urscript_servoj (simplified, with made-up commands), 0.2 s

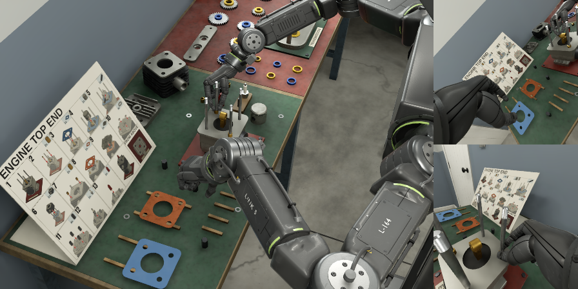R joints 78 44 -100 85 115 -27 7, 573 -97 932, -23 53 -82, 91 41 1, 0, tips 13 32 105, 15 47 105, 5 37 55, -8 34 49, -18 34 44. L joints 115 81 -111 128 75 -59 35, 457 284 1072, 0 0 -100, -96 27 0, 15, tips 13 -20 104, 12 -59 105, 6 -36 62, -8 -34 56, -18 -33 50. Torso joints 762. Base. Camera 170 928 1954, 25 -64 -73, -93 -37 1
right: servoj([1.3597, 0.7679, -1.7373, 1.4750, 2.0049, -0.4713, 0.1249])
right: rq_move(255)
right: set_thumb([0.013, 0.032, 0.105])
right: set_index([0.015, 0.047, 0.105])
right: set_middle([0.005, 0.037, 0.055])
right: set_ring([-0.008, 0.034, 0.049])
right: set_little([-0.018, 0.034, 0.044])
left: servoj([2.0115, 1.4221, -1.9427, 2.2261, 1.3066, -1.0305, 0.6148])
left: rq_move(206)
left: set_thumb([0.013, -0.020, 0.104])
left: set_index([0.012, -0.059, 0.105])
left: set_middle([0.006, -0.036, 0.062])
left: set_ring([-0.008, -0.034, 0.056])
left: set_little([-0.018, -0.033, 0.050])
set_torso([0.762])
set_base([0.000, 0.000, 0.0000])

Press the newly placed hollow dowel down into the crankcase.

right: servoj([1.3489, 0.7641, -1.7328, 1.4660, 2.0085, -0.4697, 0.1134])
right: set_thumb([0.014, 0.044, 0.101])
right: set_index([0.016, 0.036, 0.101])
right: set_middle([0.005, 0.038, 0.053])
right: set_ring([-0.008, 0.035, 0.048])
right: set_little([-0.018, 0.035, 0.043])
left: servoj([2.0113, 1.4210, -1.9427, 2.2251, 1.3067, -1.0303, 0.6149])
left: rq_move(207)
left: set_index([0.012, -0.060, 0.105])
left: set_ring([-0.008, -0.033, 0.056])
set_base([0.000, 0.000, -0.0002])
